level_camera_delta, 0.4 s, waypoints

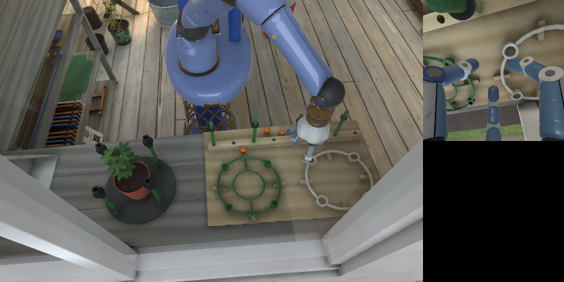R 235 776 456, -1 100 1, 76 1 -65, 48, tips 0 -32 146, 28 16 146, -28 16 146. Base. Camera 887, -6 84 54, 100 7 0

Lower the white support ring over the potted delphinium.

R539548498499504499500t500500500i500500500m500500500 B500500500
